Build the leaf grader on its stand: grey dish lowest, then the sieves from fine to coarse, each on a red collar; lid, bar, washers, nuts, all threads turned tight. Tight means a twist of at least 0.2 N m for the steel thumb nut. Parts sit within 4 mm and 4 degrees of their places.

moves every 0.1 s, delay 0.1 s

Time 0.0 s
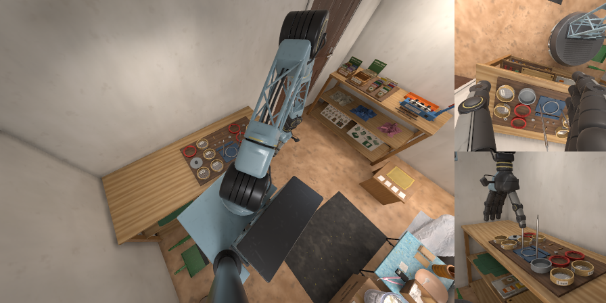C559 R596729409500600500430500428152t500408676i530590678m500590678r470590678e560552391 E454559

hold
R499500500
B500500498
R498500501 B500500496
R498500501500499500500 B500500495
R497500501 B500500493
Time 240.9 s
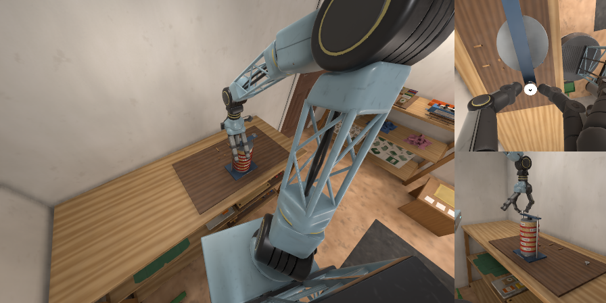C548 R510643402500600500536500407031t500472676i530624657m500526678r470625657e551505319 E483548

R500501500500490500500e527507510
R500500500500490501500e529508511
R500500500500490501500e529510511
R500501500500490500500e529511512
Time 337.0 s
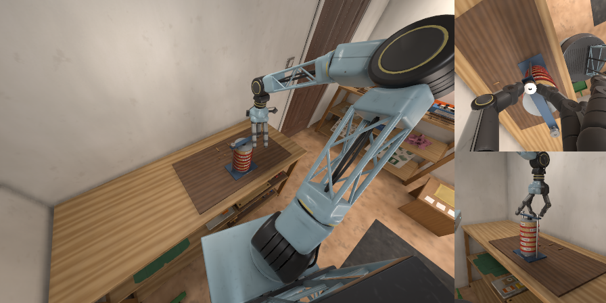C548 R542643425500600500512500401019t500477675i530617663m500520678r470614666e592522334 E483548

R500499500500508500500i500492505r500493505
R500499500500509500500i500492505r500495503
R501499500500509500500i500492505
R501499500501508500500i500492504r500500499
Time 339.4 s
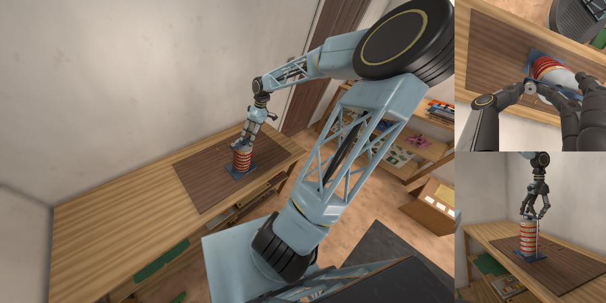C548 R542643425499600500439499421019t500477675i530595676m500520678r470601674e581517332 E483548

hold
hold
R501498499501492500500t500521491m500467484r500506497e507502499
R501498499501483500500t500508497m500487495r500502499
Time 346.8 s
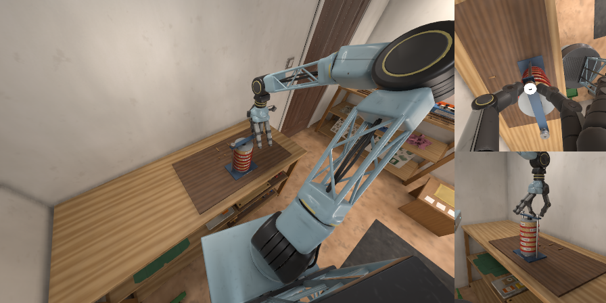C548 R542642425499600500528500404023t500476677i530624657m500522679r470625657e596524334 E483548

R500500500500508500500t500522490i500493506m500466483r500493506
R500500500500508500500t500526487i500493506m500460478r500493506
R500500500500509500500i500492506m500461479r500492506
R500499500500509500500t500527488i500492506m500460479r500492506
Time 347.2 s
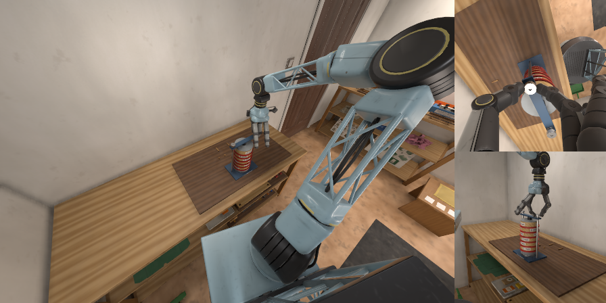C548 R542643425499600500517500401019t500478675i530618663m500520678r470618662e594523334 E483548

R500499500500508500500i500492506r500492506
R500499500501508500500i500492505r500492505
R500499500501509500500i500492505r500492505
R500499500500509500500t500526488i500492505r500492505
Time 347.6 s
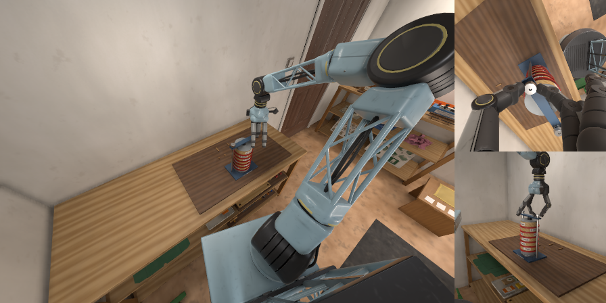C548 R542643425499600500503500400019t500478675i530608669m500520678r470608669e591522333 E483548

R500499500500508500500i500492504r500492505
R500499500500508500500
R500499500500509500500
R501499500500509500500i500495502
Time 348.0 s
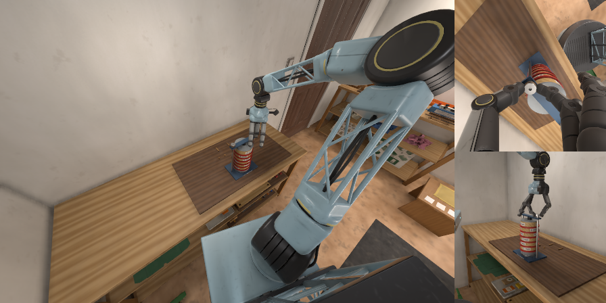C548 R542643425499600500490500400019t500478675i530599674m500520678r470600675e589521333 E483548

R501499500501508500500
R500499500501508500500
R500499500500509500500
R500499500500509500500
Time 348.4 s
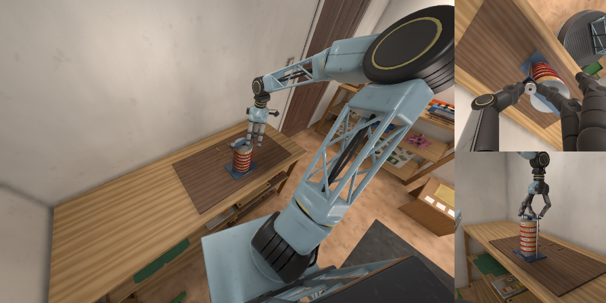C548 R542643425499600500478500403019t500478675i530595676m500520678r470599675e587519332 E483548

R501499500500508499500
R501499500500508499500
R501499500500508500500
R501499500500509500500
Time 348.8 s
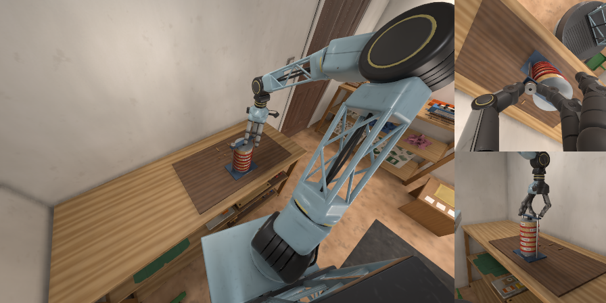C548 R542643425500600500465500406019t500478675i530595676m500520678r470599675e585518332 E483548

R501499500500509500500
R500499500501508500500
R501499500501508500500
R501499500500509500500
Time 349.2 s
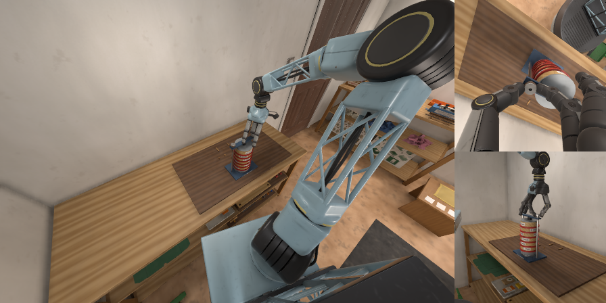C548 R542643425499600500455500411019t500478675i530595676m500520678r470599675e583518332 E483548

R501499500500509500500
R501499500500508500500
R501499500500508499500
R501499500500507499500
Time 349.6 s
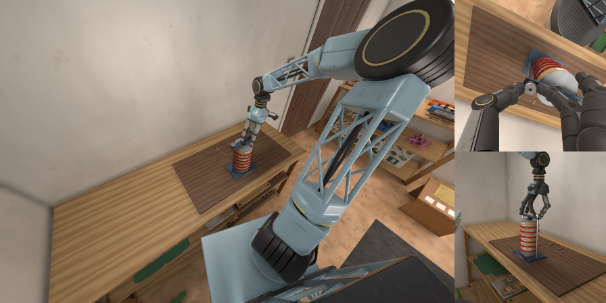C548 R542643425499600500443499418019t500478675i530595676m500520678r470599675e582517332 E483548

R501499500500505500500
hold
hold
R500500500
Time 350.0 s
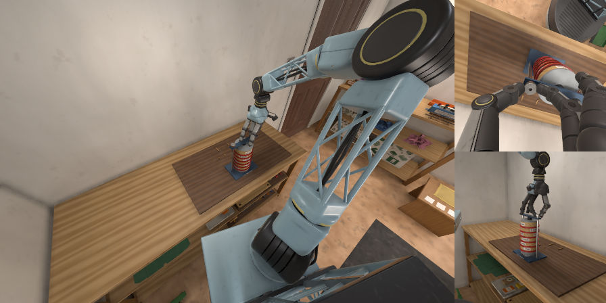C548 R542643425499600500438499422019t500478675i530595676m500520678r470599675e580516332 E483548

hold
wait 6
R500499500501492500500t500521492m500466484
R501498500501483500500t500508497m500486495
R501498500500474500500t500499500m500500501
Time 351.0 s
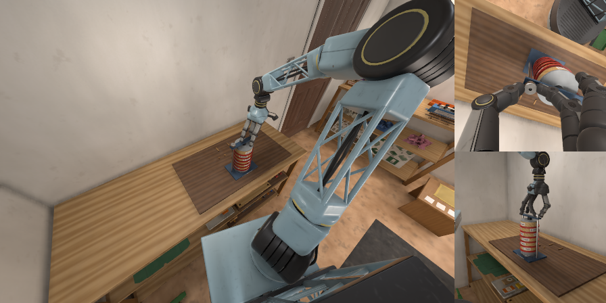C548 R542643425499600500445500417020t500478675i530595676m500520678r470599675e581516332 E483548

R500498500500466499500m500501500
R500499500501458500500
R500500499500454500500t500499500m500500499
R500501499500458500500t500498499m500501499
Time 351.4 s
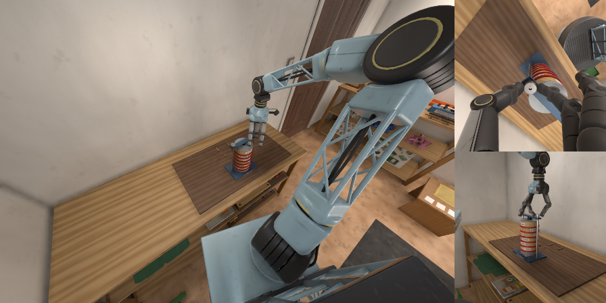C548 R543642425499600500496500400024t500475676i530595676m500523678r470599675e588519332 E483548

R499501499500466500500t500497499m500503499
R499500499500480500500t500497499
R500500500t500497500m500502500
Rt500499500i500508496r500507496
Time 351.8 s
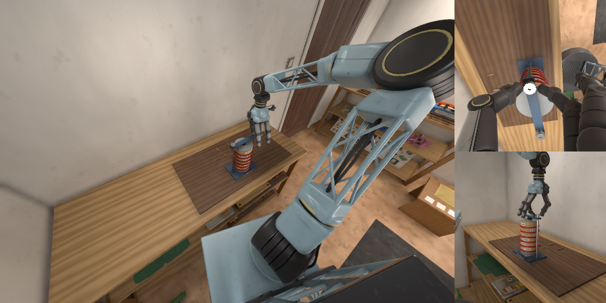C548 R542642425500600500537500407030t500473675i530595676m500525677r470599675e595524334 E483548

Rt500500501i500516491m500501501r500514491
Rt500499501i500528481m500500501r500525482e504502500
R500500500500503500500t500503501i500523484m500496500r500520485
R500500500500506500500t500506501m500492500e505503501
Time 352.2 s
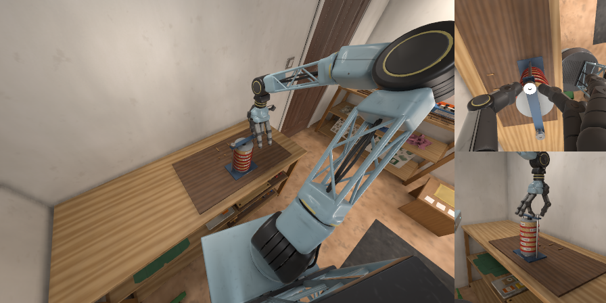C548 R542642425500600500537500407031t500472675i530610668m500526678r470612667e596524334 E483548

R499500500500507500500t500510500m500494500e507505502
R500500501500507500500t500505500m500495500
R500500501500507500500t500504498i500499501m500493497e502501500
R500500500500507500500t500513494i500494505m500477490r500495505
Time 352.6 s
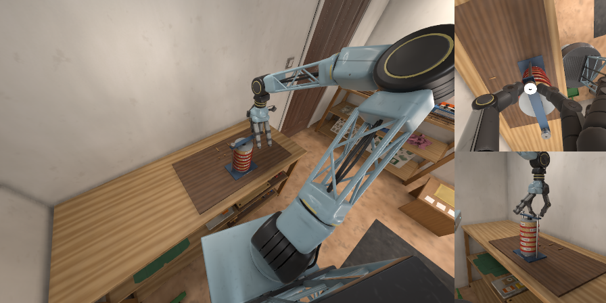C548 R542642425500600500527500404023t500476677i530625657m500522679r470624657e597526335 E483548

R501500500500508500500t500523489i500493506m500463481r500493506
R500500500500509500500t500526488i500492506m500460478r500493506
R500499500500509500500t500526488i500492506m500460478r500492506
R500499500500509500500i500492506m500460479r500492506
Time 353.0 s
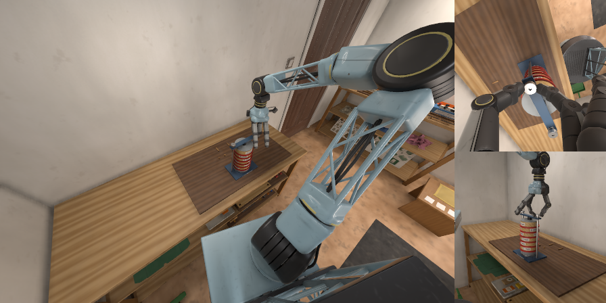C548 R542643425500600500514500401019t500477675i530617663m500520677r470618663e597525335 E483548

R500499500500509500500i500492505r500492506
R500499500500508500500i500492505r500492505
R500499500500508500500i500492505r500492505
R500499500501508500500i500492505r500494504
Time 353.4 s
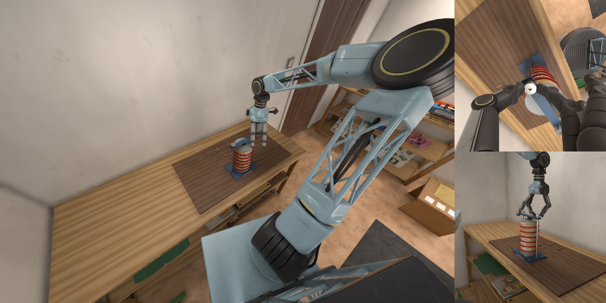C548 R542643425499600500502500400019t500478675i530607669m500520677r470608670e594524334 E483548

R500499500501509500500i500492505r500493504
R501499500500509500500i500492504r500495502
R500499500500508500500r500498501
R500499500500508500500r500497501
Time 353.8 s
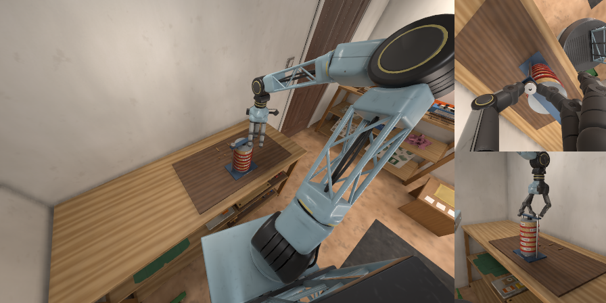C548 R542643425499600500490500401019t500478675i530599674m500520677r470601674e592522334 E483548

R500499500500509500500i500497501r500496502
R501499500500509500500
R501499500500508500500
R500499500500508500500r500498501e489494498
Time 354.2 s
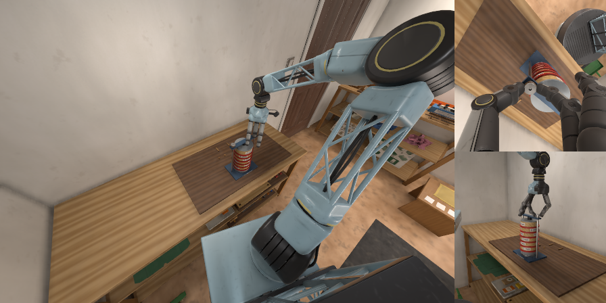C548 R542643425499600500476500403019t500478675i530595676m500520677r470597676e590521333 E483548

R500499500500508500500
R500499500501509499500
R501499500500509500500
R501499500500508500500
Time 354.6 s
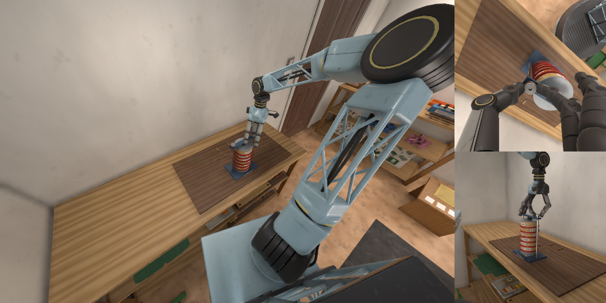C548 R542643425500600500463500407019t500478675i530594676m500520677r470596676e586519333 E483548

R501499500500508500500
R501499500500509500500
R501499500500509500500
R501499500501508500500
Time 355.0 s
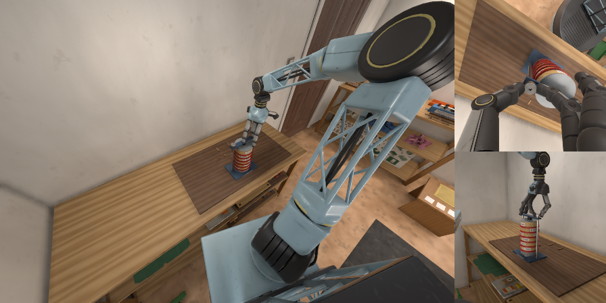C548 R542643425499600500452499413019t500478675i530594676m500520677r470596676e585518332 E483548

R500499500501508499500
R501499500500508499500
R501499500500507500500
R501499500500506500500
